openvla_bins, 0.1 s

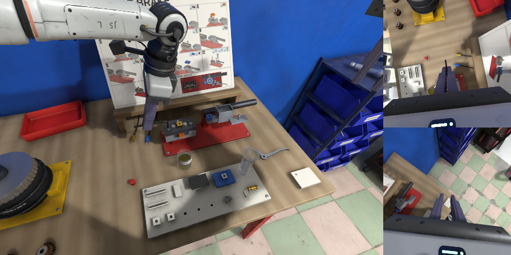R 346 -94 349, 18 51 84, 70 53 -48, 22. L -124 -9 499, -30 71 64, -25 -70 67, 4. Base. Head 0 48. Camera 483, 0 -67 -74

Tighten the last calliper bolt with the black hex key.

128 128 128 128 128 128 44 128 128 128 128 128 128 0 128 128 128 128 128
